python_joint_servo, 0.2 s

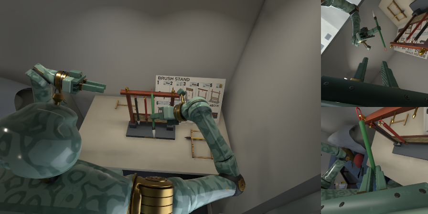R joints 40 58 -1 129 136 -96 -122, 423 -211 332, 26 78 -58, 48 -62 -62, 9. L joints 68 11 -17 117 117 -101 -129, 445 -7 459, 8 -96 -26, 89 18 -42, 33. Torso joints 256. Base. Camera -23 -257 893, 67 3 -74, 6 -100 2
right.servo_j([0.699, 1.020, -0.012, 2.245, 2.368, -1.670, -2.126])
right.gripper.move(0.009)
left.servo_j([1.190, 0.197, -0.305, 2.048, 2.043, -1.756, -2.248])
left.gripper.move(0.033)
torso.move(0.256)
base.move(0.000, 0.000, 0.000)

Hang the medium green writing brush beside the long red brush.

right.servo_j([0.810, 0.925, -0.079, 2.236, 2.364, -1.676, -2.199])
right.gripper.move(0.000)
